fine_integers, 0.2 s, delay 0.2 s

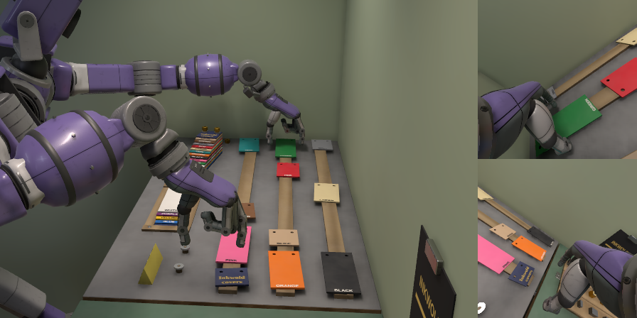R 411 -406 122, 0 0 -100, 96 -28 0, 49, tips 15 3 124, 15 90 126, 6 44 74, -10 40 66. L 736 287 32, 2 1 -100, -96 28 -1, 49, tips 15 -3 124, 15 -90 125, 6 -44 74, -10 -40 66. Base. Camera 286 -1202 558, 19 92 -35, 98 -21 0
41139,-40595,12159,-25124,-18846,-109,4896,1462,294,12412,1462,9027,12560,638,4355,7411,-1033,4048,6591,73559,28701,3237,-18761,24996,-87,4894,1507,-311,12435,1509,-9023,12542,600,-4387,7378,-1019,-4004,6608,0,0,0

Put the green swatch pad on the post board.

41153,-40574,12166,-25128,-18850,-107,4869,1474,248,12411,1467,9019,12559,640,4357,7422,-1031,4043,6550,73551,28707,1773,-18801,25048,-177,4011,1514,-954,12437,1512,-8305,12542,601,-4388,7387,-1021,-4003,6617,-5,-4,2
